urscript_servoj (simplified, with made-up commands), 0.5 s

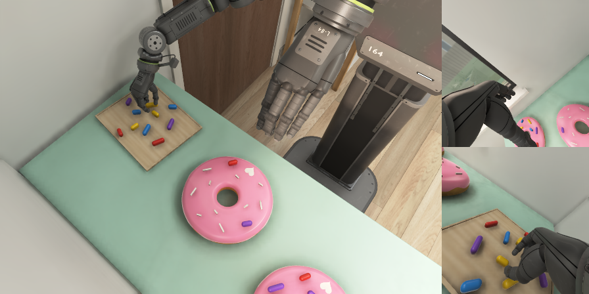R joints -6 61 2 71 93 -47 -31, 438 -544 843, -1 19 -98, 100 3 0, 13, tips 12 21 104, 13 57 105, 5 37 63, -8 34 55, -18 32 50. L joints 147 -3 -120 73 120 -69 65, 515 -89 1325, 0 0 -100, -100 0 0, 81, tips 13 10 103, 18 -89 104, 3 -90 105, -11 -90 102, -24 -88 86. Torso joints 785. Base. Camera 783 14 1683, -38 -31 -87, -63 77 1
right: servoj([-0.1118, 1.0721, 0.0302, 1.2386, 1.6221, -0.8167, -0.5327])
right: rq_move(215)
right: set_thumb([0.012, 0.021, 0.104])
right: set_index([0.013, 0.057, 0.105])
right: set_middle([0.005, 0.037, 0.063])
right: set_ring([-0.008, 0.034, 0.055])
right: set_little([-0.018, 0.032, 0.050])
left: servoj([2.5622, -0.0609, -2.0904, 1.2692, 2.0958, -1.1995, 1.1376])
left: rq_move(0)
left: set_thumb([0.013, 0.010, 0.103])
left: set_index([0.018, -0.089, 0.104])
left: set_middle([0.003, -0.090, 0.105])
left: set_ring([-0.011, -0.090, 0.102])
left: set_little([-0.024, -0.088, 0.086])
set_torso([0.785])
set_base([0.000, 0.000, 0.0000])

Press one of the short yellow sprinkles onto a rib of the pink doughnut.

right: servoj([-0.1128, 1.0593, 0.0159, 1.2510, 1.6016, -0.7974, -0.5166])
right: set_index([0.013, 0.056, 0.105])
left: servoj([2.5617, -0.0615, -2.0904, 1.2684, 2.0959, -1.1997, 1.1373])
